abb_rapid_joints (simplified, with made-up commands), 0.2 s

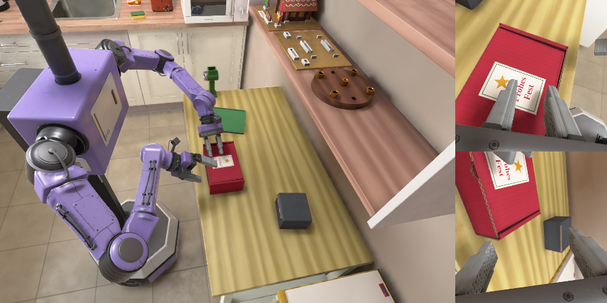R joints 64 46 82 137 -27 99 -31, 440 -70 156, 80 15 -58, 57 11 82, 94. L joints 42 52 117 115 59 54 -33, 474 56 119, 25 -66 -71, -94 -35 0, 36. Torso joints 823. Base. Camera 473 -637 954, 5 64 -77, 100 -1 6
T_ROB_R: MoveAbsJ [63.5,46.0,82.4,137.0,-27.3,98.6,-31.2], v10, fine, tool0;
T_ROB_R: g_MoveTo 93.6;
T_ROB_L: MoveAbsJ [42.5,51.8,117.0,114.9,58.6,54.3,-32.9], v10, fine, tool0;
T_ROB_L: g_MoveTo 36.2;
Set_torso [823.1];
Set_base [0.0,0.0,0.0];

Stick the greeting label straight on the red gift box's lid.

T_ROB_R: MoveAbsJ [63.5,45.9,82.4,136.9,-27.4,98.6,-31.2], v10, fine, tool0;
T_ROB_L: MoveAbsJ [42.7,60.3,121.9,117.5,69.0,56.3,-40.6], v300, fine, tool0;
T_ROB_L: g_MoveTo 65.2;
